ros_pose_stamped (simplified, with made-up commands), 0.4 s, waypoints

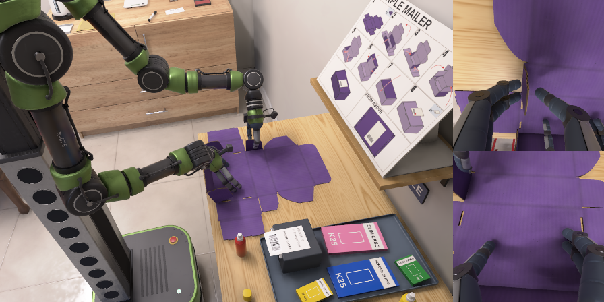R 450 -31 21, 51 -1 -86, 7 -100 5, 108, tips 0 -63 146, 12 62 146, -12 62 147. L 569 83 55, -6 -2 -100, -6 -100 3, 22, tips 0 19 145, 12 -20 146, -12 -19 147. Base. Camera 328 -877 945, 10 72 -68, 98 -20 -8
right_pose: {position: {x: 0.4496, y: -0.0310, z: 0.0212}, orientation: {x: 0.964, y: 0.039, z: 0.264, w: 0.014}}
right_gripper: {position: 0.1082}
right_thumb: {thumb_x: 0.0000, thumb_y: -0.0634, thumb_z: 0.1455}
right_index: {index_x: 0.0115, index_y: 0.0616, index_z: 0.1465}
right_middle: {middle_x: -0.0115, middle_y: 0.0623, middle_z: 0.1465}
left_pose: {position: {x: 0.5694, y: 0.0834, z: 0.0552}, orientation: {x: 0.999, y: -0.031, z: -0.028, w: 0.013}}
left_gripper: {position: 0.0218}
left_thumb: {thumb_x: 0.0000, thumb_y: 0.0195, thumb_z: 0.1455}
left_index: {index_x: 0.0115, index_y: -0.0199, index_z: 0.1465}
left_middle: {middle_x: -0.0115, middle_y: -0.0188, middle_z: 0.1468}
base: {forward: 0.0000, left: 0.0000, turn_left: 0.000}

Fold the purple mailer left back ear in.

right_pose: {position: {x: 0.4488, y: -0.0326, z: 0.0117}, orientation: {x: 0.964, y: 0.043, z: 0.260, w: 0.027}}
right_gripper: {position: 0.1049}
right_thumb: {thumb_x: 0.0000, thumb_y: -0.0615, thumb_z: 0.1467}
right_index: {index_x: 0.0115, index_y: 0.0615, index_z: 0.1470}
right_middle: {middle_x: -0.0115, middle_y: 0.0592, middle_z: 0.1474}
left_pose: {position: {x: 0.5727, y: 0.0932, z: 0.0542}, orientation: {x: 0.999, y: -0.031, z: -0.035, w: -0.003}}
left_gripper: {position: 0.0065}
left_thumb: {thumb_x: 0.0000, thumb_y: 0.0115, thumb_z: 0.1455}
left_index: {index_x: 0.0115, index_y: -0.0120, index_z: 0.1465}
left_middle: {middle_x: -0.0115, middle_y: -0.0095, middle_z: 0.1469}
base: {forward: 0.0001, left: 0.0000, turn_left: 0.000}
